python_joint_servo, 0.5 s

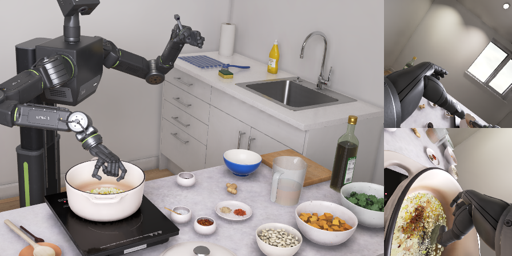R joints 115 108 -120 115 53 -50 15, 419 -530 137, 9 -30 -95, 100 1 9, 31, tips 13 9 92, 13 70 92, 6 36 62, -8 35 55, -18 33 49. L joints 52 42 -16 114 -85 51 -113, 493 100 471, -14 -99 -9, -97 15 -17, 81, tips 13 10 103, 18 -89 104, 3 -89 105, -11 -90 102, -24 -88 86. Torso joints 800. Camera 948 -1883 881, -19 91 -36, 97 23 7
right.servo_j([2.007, 1.880, -2.096, 2.014, 0.934, -0.866, 0.254])
right.gripper.move(0.031)
right.move_thumb(0.013, 0.009, 0.092)
right.move_index(0.013, 0.070, 0.092)
right.move_middle(0.006, 0.036, 0.062)
right.move_ring(-0.008, 0.035, 0.055)
right.move_little(-0.018, 0.033, 0.049)
left.servo_j([0.909, 0.727, -0.277, 1.992, -1.490, 0.889, -1.966])
left.gripper.move(0.081)
left.move_thumb(0.013, 0.010, 0.103)
left.move_index(0.018, -0.089, 0.104)
left.move_middle(0.003, -0.089, 0.105)
left.move_ring(-0.011, -0.090, 0.102)
left.move_little(-0.024, -0.088, 0.086)
torso.move(0.800)

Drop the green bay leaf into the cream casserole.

right.servo_j([2.032, 1.904, -1.915, 2.090, 1.030, -1.030, 0.204])
right.gripper.move(0.043)
right.move_thumb(0.013, 0.001, 0.100)
right.move_index(0.013, 0.079, 0.102)
right.move_ring(-0.008, 0.034, 0.055)
right.move_little(-0.018, 0.033, 0.050)
